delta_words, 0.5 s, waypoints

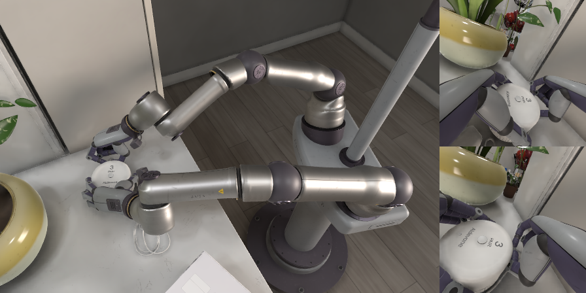R -302 829 558, -13 96 -25, -99 -10 12, 0, tips 17 40 113, 24 61 114, 6 32 78, -11 28 70. L -274 807 495, -17 57 80, 98 -1 22, 106, tips 16 11 136, 28 -114 137, 6 -110 139, -17 -108 134. Camera 852, 3 79 61, 100 -3 0

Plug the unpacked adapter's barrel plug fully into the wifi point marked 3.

R right 1 up 1 near 2 open 1t503516490i499485489m500500500r500500500 L down 1 away 1 tipaway 0 close 14t501479504i506512503m499511500r495502500
